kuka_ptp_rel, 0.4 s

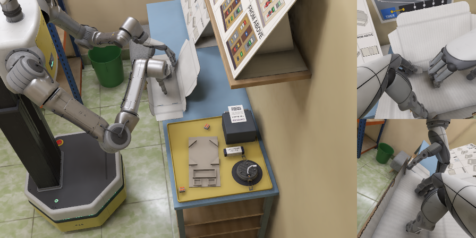R joints 41 31 -49 111 56 -68 -14, 572 -4 817, 11 0 -99, 16 99 2, 79, tips 11 4 134, 25 99 135, 6 99 135, -11 99 132. L joints 18 24 -32 123 15 -82 64, 573 101 834, 2 -42 -91, -99 -11 2, 99, tips 9 6 134, 25 -108 136, 6 -109 135, -11 -110 132. Torso joints 697. Base. Camera 526 -1346 2170, 5 64 -77, 99 -14 -6

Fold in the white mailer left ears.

R: GRIP(64.0)
L: PTP_REL {A1 0.15, A2 0.12, A3 0.19, A4 0.11, A5 0.27, A6 -0.19, A7 -0.03}
L: GRIP(97.3)
L: SET_thumb({thumb_x 0.0, thumb_y -3.3, thumb_z 0.3})
L: SET_index({index_x 0.0, index_y 1.2, index_z 0.0})
L: SET_middle({middle_x 0.1, middle_y 2.2, middle_z 0.0})
